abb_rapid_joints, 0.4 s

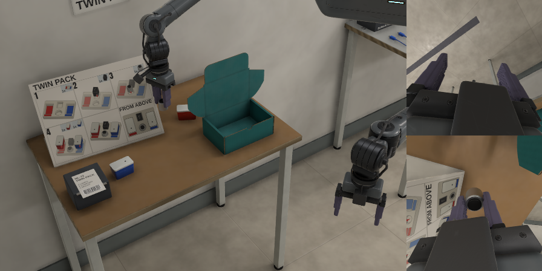R joints -56 43 42 84 -64 -21 -121, 68 -653 167, 1 0 -100, 29 96 0, 33. L joints -1 1 -29 94 10 -93 19, 385 73 162, 0 0 -100, 0 -100 0, 94. Torso joints 681. Base. Camera 1417 94 1203, -72 -32 -62, -37 93 -5
T_ROB_R: MoveAbsJ [-55.7,43.2,41.8,83.6,-64.1,-21.2,-120.7], vmax, fine, tool0;
T_ROB_R: g_MoveTo 32.6;
T_ROB_L: MoveAbsJ [-0.7,0.9,-29.1,93.8,10.5,-92.8,18.7], vmax, fine, tool0;
T_ROB_L: g_MoveTo 94.0;
Set_torso [681.1];
Set_base [0.0,0.0,0.0];

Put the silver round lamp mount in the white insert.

T_ROB_R: MoveAbsJ [-62.9,33.7,57.4,86.6,-72.1,-20.8,-100.0], vmax, fine, tool0;
T_ROB_R: g_MoveTo 0.4;
T_ROB_L: MoveAbsJ [-0.7,1.0,-29.2,93.7,10.5,-92.7,18.7], vmax, fine, tool0;
Set_base [0.0,-0.1,0.0];
